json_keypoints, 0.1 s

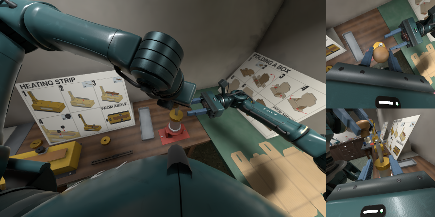R 414 -61 197, -27 96 -8, 96 27 0, 46. L 368 -5 280, 54 -18 -82, -33 -94 -1, 40. Base. Head 6 48. Camera 107 8 525, 67 7 -74, 10 -99 0
{"right": {"points": [446.4, -176.5, 207.4, 382.3, -70.3, 197.3, 446.0, -52.4, 197.5]}, "left": {"points": [303.7, 16.4, 379.3, 358.2, -33.4, 280.0, 377.9, 23.2, 280.5]}, "base": [0.0, 0.0, 0.000], "head": [0.104, 0.837]}

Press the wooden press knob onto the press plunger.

{"right": {"points": [441.5, -157.9, 205.3, 385.1, -49.6, 195.4, 433.4, -36.0, 195.4]}, "left": {"points": [322.5, 10.3, 376.3, 378.6, -34.8, 277.1, 395.0, 12.5, 277.5]}, "base": [0.0, 0.1, 0.000]}
